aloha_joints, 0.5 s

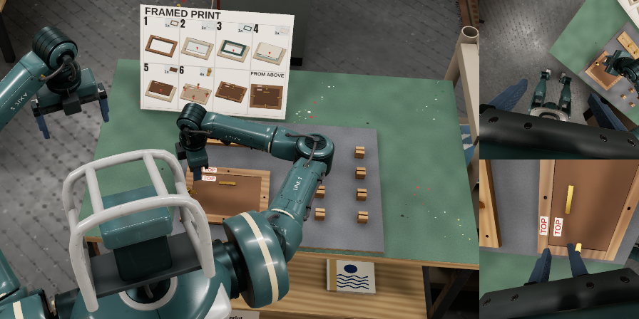R joints 76 49 -83 98 -100 88 -35, 476 -237 64, 0 0 -100, -99 11 0, 30. L joints 123 12 -79 72 -62 115 -110, 415 28 441, 0 0 -100, 0 -100 0, 110. Torso joints 426. Base. Camera -490 67 1484, 54 -24 -80, -38 -93 2
[2.150, 0.205, -1.375, 1.250, -1.085, 2.011, -1.928, 1.00, 1.321, 0.848, -1.450, 1.705, -1.744, 1.529, -0.608, 0.27, 0.426, 0.000, 0.000, 0.000]

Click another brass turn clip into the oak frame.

[2.152, 0.202, -1.375, 1.243, -1.084, 2.015, -1.930, 1.00, 1.394, 0.820, -1.497, 1.354, -1.676, 1.494, -1.661, 0.27, 0.424, 0.000, 0.000, 0.000]
